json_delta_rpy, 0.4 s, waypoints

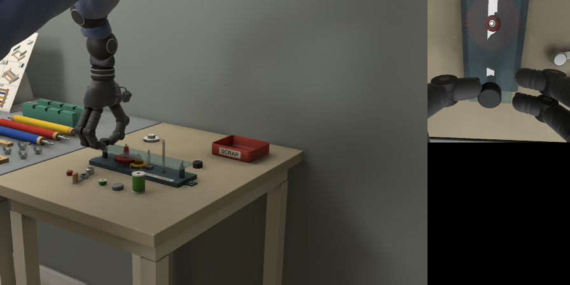R 664 0 51, 0 1 -100, -99 -14 0, 34, tips 0 -30 159, 15 26 160, -15 26 160. Base. Camera -244 -1187 506, 72 64 -29, 67 -74 2

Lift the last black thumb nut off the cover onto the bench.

{"arm": {"position": {"x": 9.5, "y": 11.3, "z": -0.5}, "rotation": {"roll": -0.1, "pitch": 0.1, "yaw": -0.3}, "grip": 0.14, "thumb": {"thumb_x": 0.0, "thumb_y": 8.4, "thumb_z": -3.1}, "index": {"index_x": 0.0, "index_y": -5.1, "index_z": -2.1}, "middle": {"middle_x": 0.0, "middle_y": -5.1, "middle_z": -2.1}}, "base": {"forward": 0.0, "left": 0.1, "turn_left": 0.0}}
